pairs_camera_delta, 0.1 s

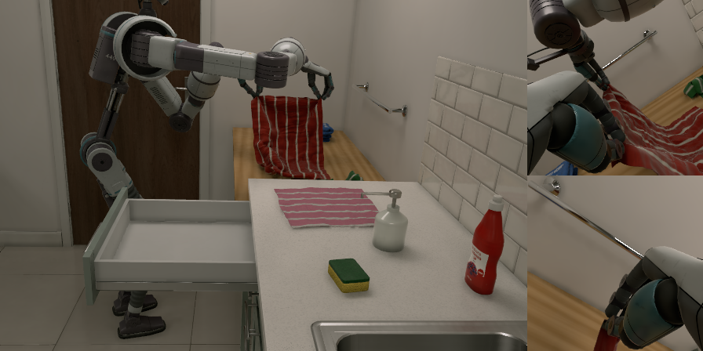R 258 -359 2228, 13 93 33, 99 -13 -2, 0, tips 22 52 152, 30 69 154, 6 69 153. L -39 -368 2216, 33 90 29, -94 30 16, 0, tips 22 -53 151, 30 -67 153, 6 -67 154. Base. Camera 1503, 5 -94 -33

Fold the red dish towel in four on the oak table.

R: position x=-1 y=+3 z=+14 rotation rx=-0.1 ry=-0.2 rz=+0.5 thumb thumb_x=+1 thumb_y=+6 thumb_z=-2 index index_x=+0 index_y=-5 index_z=-2 middle middle_x=+0 middle_y=-1 middle_z=+0 | L: position x=-1 y=+3 z=+14 thumb thumb_x=+1 thumb_y=-5 thumb_z=-2 index index_x=+0 index_y=+4 index_z=-1 middle middle_x=+0 middle_y=+2 middle_z=-1 | base forward=+0 left=+0 turn_left=+0.0
